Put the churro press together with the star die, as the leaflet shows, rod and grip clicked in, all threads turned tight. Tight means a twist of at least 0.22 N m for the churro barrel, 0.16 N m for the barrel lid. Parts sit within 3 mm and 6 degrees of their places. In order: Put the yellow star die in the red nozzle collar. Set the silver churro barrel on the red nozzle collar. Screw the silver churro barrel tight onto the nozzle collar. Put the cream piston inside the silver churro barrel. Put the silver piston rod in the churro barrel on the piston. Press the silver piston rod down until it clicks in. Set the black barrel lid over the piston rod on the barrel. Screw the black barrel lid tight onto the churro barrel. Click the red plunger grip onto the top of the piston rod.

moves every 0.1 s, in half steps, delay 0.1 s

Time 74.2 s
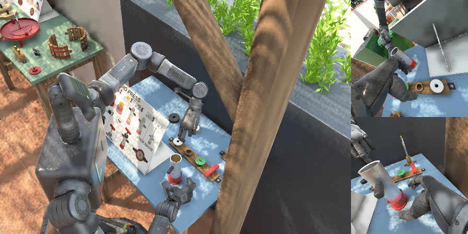C547 R506825457477557579596500528079t515500625i523594626m506594626r490540566l478540559e462794339 L514801508500600499538501593059t515490624i524417626m507416625r490459566l479461559e462727556

L521520557501436498500
L523520558503434499500
L523520558501436498500
L523520558500436500500
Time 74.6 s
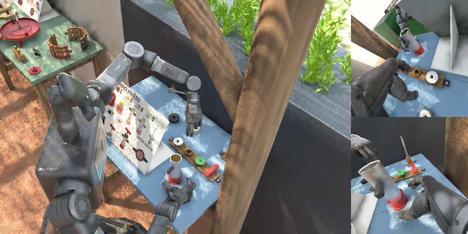C547 R505825457477557579596500528079t515500625i523594626m506594626r490540566l478540559e462794339 L519805520500600500493500600059t515490624i524417626m507416625r490459566l479461559e452730562

L521520557500436500500
R499498497 L521520557500436500500
L521520557501436498500
L521522557503436499500
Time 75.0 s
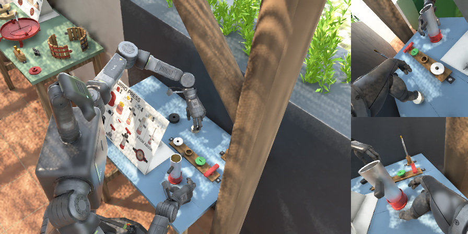C547 R505825456477557579596500528079t515500625i523594626m506594626r490540566l478540559e462794339 L524810532500600499450501587059t515490624i524417626m507416625r490459566l479461559e445733565

L519518547501444498500
L515512537500458500500
L509506522500474500500
hold
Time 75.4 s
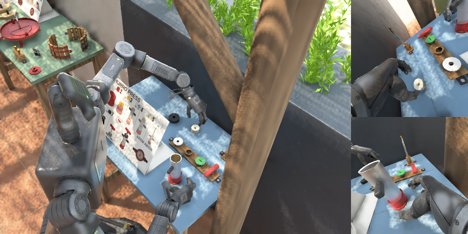C547 R505825456477557579596500528079t515500625i523594626m506594626r490540566l478540559e462794339 L527814542500600499423500564059t515490624i524417626m507416625r490459566l479461559e441734566

L500498500
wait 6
L499496497
hold
hold
hold
L500522496
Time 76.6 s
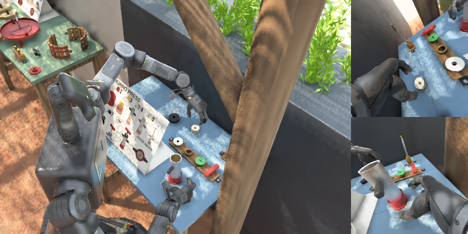C547 R505825456477557579596500528079t515500625i523594626m506594626r490540566l478540559e462794339 L528814543500600500422500562059t515490624i524417626m507416625r490459566l479461559e440734566

L502546496502500501500
L502558496
L502550496
L499542497
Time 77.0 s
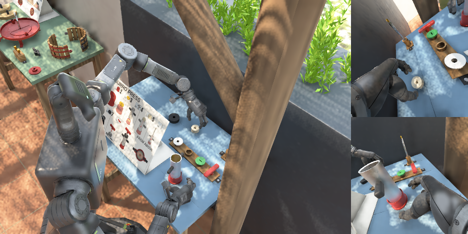C547 R505825456477557578596500528079t515500625i523594626m506594626r490540566l478540559e462794339 L528821542500600500422500562059t515490624i524417626m507416625r490459566l479461559e444736565

L499534497
L497520496
hold
L498498499
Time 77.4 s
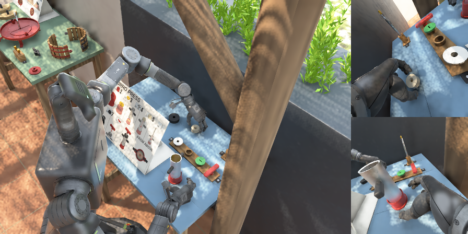C547 R505825456477557579596500528079t515500625i523594626m506594626r490540566l478540559e462794339 L528829542500600500422499562059t515490624i524417626m507416625r490459566l479461559e446739564

Lt500497500i500502500m500503500
Lt500491500i500508500m500508500
Lt500488500i500512500m500512500
Lt500489500i500512500m500512500
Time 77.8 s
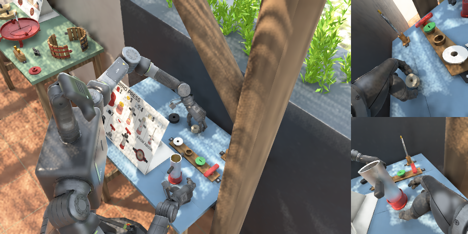C547 R505825456477557579596500528079t515500625i523594626m506594626r490540566l478540559e462794339 L528829542500600500422500562048t515485624i524422626m507422625r490459566l479461559e446739564

Lt500491500i500506500m500505500
Lt500502500i500501500m499500500
Lt501493499i499504499m500503499r500500499l500500499
Lt502485497i499509498m500508498r500500497l500500498
Lt502479495i499511497m500510497l501500497
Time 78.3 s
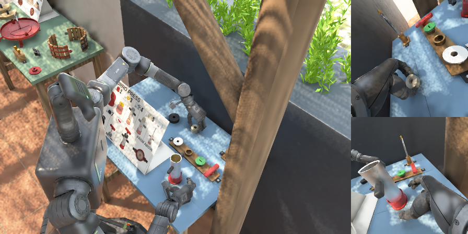C547 R505825456477557579596500528079t515500625i523594626m506594626r490540566l478540559e462794339 L528829542500600500422500562037t515480624i524428626m506428625r490459566l479461559e446739564

Lr500500497
Lt502478494i499513497m499511496r500500497l501499497
hold
Lm500511497r500500497l500500498
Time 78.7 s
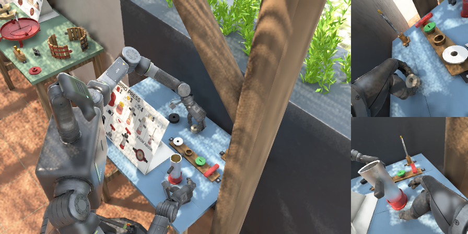C547 R505825456477557579596500528079t515500625i523594626m506594626r490540566l478540559e462794339 L528829542500600500422500562034t515478624i524429625m506430625r490460562l479461556e446739564

Ll500500498
L499482497m500510497r500499497l500500498
L500458496
L502434483
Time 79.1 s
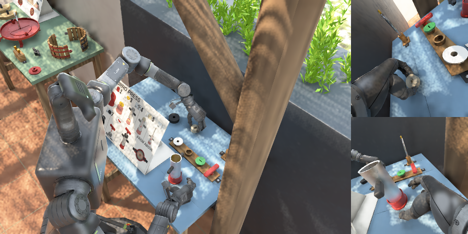C547 R505825456477557579596500528079t515500625i523594626m506594626r490540566l478540559e462794339 L528828542500600500422500562034t515479624i524430625m507430625r490459559l479460553e446739564

L506422461r500499498l500499499
L509414436
L511412414
R499498497 L505414400r499499499l500499499
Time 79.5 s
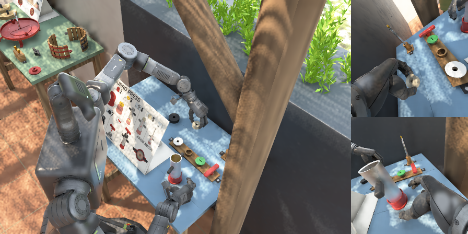C547 R505825456477557579596500528079t515500625i523594626m506594626r490540566l478540559e462794339 L529814535500600500422500562034t515478624i524429625m506430625r490458557l479459552e443734565

L492420394
L476428390
L462436386
L456442385e512472493
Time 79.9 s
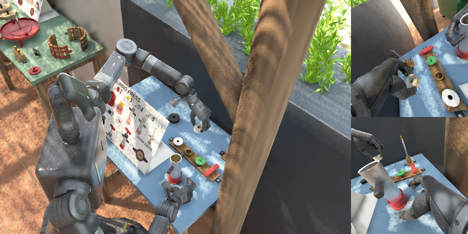C547 R505825456477557579596500528079t515500625i523594626m506594626r490540566l478540559e462794339 L528798515500600501422500563034t515478624i524429625m506430625r490457556l478458551e444729565

L454444384
L451446387
L445450386
L436458390
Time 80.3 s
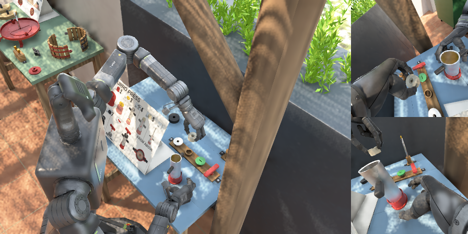C547 R505825456477557579596500528079t515500625i523594626m506594626r490540566l478540559e462794339 L520787493500600501422500563034t515478624i524429625m506430625r490457556l478458551e448723563

L428472402e536472476
L430484421e531472477
L443490443
L465494467
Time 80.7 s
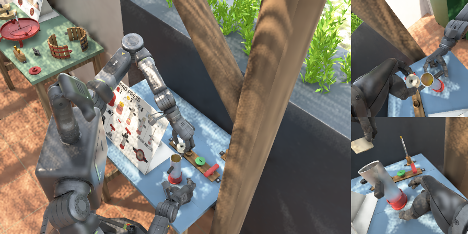C547 R505825456477557579596500528079t515500625i523594626m506594626r490540566l478540559e462794339 L506781473500600501422500563034t515478624i524429625m506430625r490457556l478458551e455718558

L484496483
hold
hold
hold
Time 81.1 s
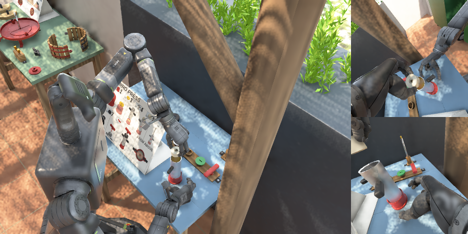C547 R505825456477557579596500528079t515500625i523594626m506594626r490540566l478540559e462794339 L502781469500600500422500562034t515478624i524429625m506430625r490457556l478458551e457716557

hold
L499518497
L500536496
L500540496
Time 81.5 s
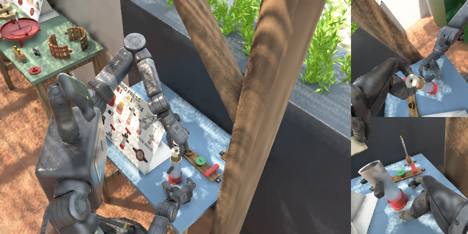C547 R505825456477557579596500528079t515500625i523594626m506594626r490540566l478540559e462794339 L502782469500600500422500562034t515478624i524429625m506430625r490457556l478458551e458717557

L499530497
L498524499
L498522499
hold
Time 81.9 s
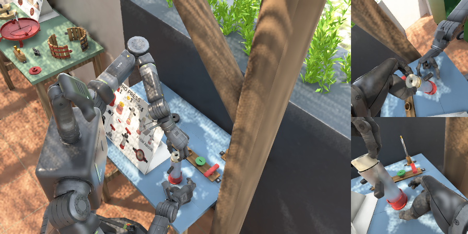C547 R505825456477557579596500528079t515500625i523594626m506594626r490540566l478540559e462794339 L502789468500600500422500563034t515478624i524429625m506430625r490457556l478458551e460720556

L499504497
hold
hold
L498498499
hold
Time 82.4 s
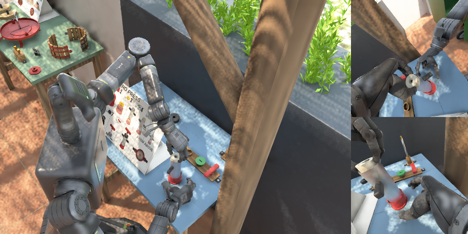C547 R505825456477557579596500528079t515500625i523594626m506594626r490540566l478540559e462794339 L502791468500600500422500562034t515479624i524430625m506430625r490457556l478458551e460722556

Lt502484497i498510498m500508498
Lt501494499i499503499m500503499
Lt500501500i500499500m500499500
Lt500501500
Lt500501500i500498500m500498500
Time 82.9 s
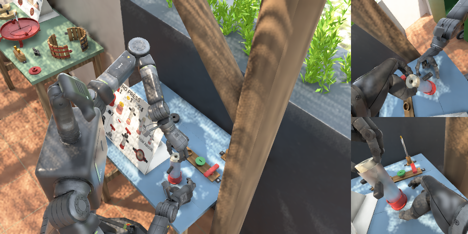C547 R505825456477557579596500528079t515500625i523594626m506594626r490540566l478540559e462794339 L502791468500600500422500562037t515481624i524428625m506429625r490457556l478458551e460722556

Lt500501500i500497500m500497500
Lt500505500i500494500m500493500r500501501l500501501
Lt500506500i500493500m500492500r501503503
Lt500504500r500502506l500501504
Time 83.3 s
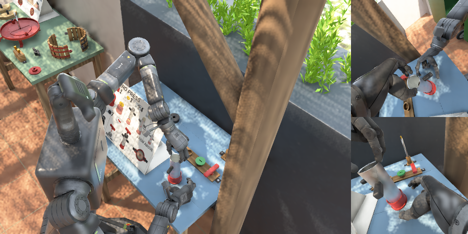C547 R505825456477557579596500528079t515500625i523594626m506594626r490540566l478540559e462794339 L502791468500600500422500562045t515484624i524424626m507424625r490458556l478459551e460722556

hold
Lr500500503l501501506
Lr500500502l501500503
L499494497t500496500i500503500m500503500r500500504l501501504
